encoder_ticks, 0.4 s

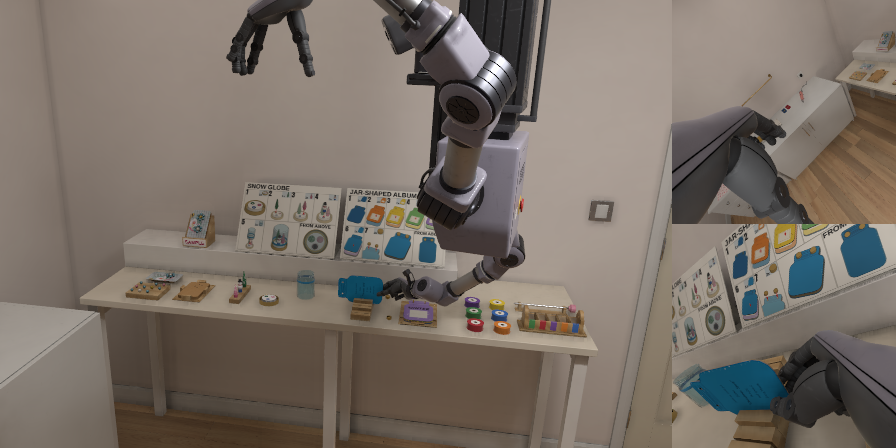R joints -23 28 69 -99 -25 -143, 384 -494 938, 87 13 -47, 15 -99 0, 10, tips 15 35 124, 22 60 125, 5 59 125, -11 40 66, -27 37 59. L joints 25 136 69 -43 93 166, 293 484 1753, 0 0 -100, -100 0 0, 96, tips 15 12 123, 26 -105 124, 5 -106 125, -16 -106 122, -40 -102 103. Torso joints 754. Base. Camera -166 1358 1783, 35 -89 -29, -93 -37 2
1781,2372,2833,920,1763,418,10,15,35,124,22,60,125,5,59,125,-11,40,66,-27,37,59,2328,3593,2835,1559,3104,3932,96,15,12,123,26,-105,124,5,-106,125,-16,-106,122,-40,-102,103,754,0,0,2048

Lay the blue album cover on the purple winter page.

1781,2374,2832,921,1764,419,2,15,35,124,21,55,126,5,55,126,-11,40,67,-27,37,60,2328,3593,2835,1559,3103,3933,96,15,12,123,26,-105,124,5,-106,125,-16,-106,122,-40,-102,103,754,0,0,2048
